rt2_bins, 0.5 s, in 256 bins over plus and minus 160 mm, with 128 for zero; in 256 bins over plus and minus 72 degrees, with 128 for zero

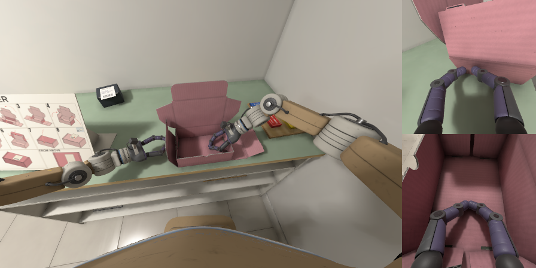R 442 -59 16, -10 73 -68, 99 13 0, 0, tips 0 -7 144, 0 4 145. L 444 141 52, 51 -84 -20, -86 -50 -8, 9, tips 0 12 146, 0 -13 147. Base. Head -2 51. Camera 97 -1 529, 63 -2 -78, -3 -100 0

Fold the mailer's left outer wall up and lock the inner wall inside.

0 128 128 128 128 128 128 255 128 128 128 128 128 128 133 111 140 147 95 100 196 128 137 128 128 122 128 128 128 128 128 128
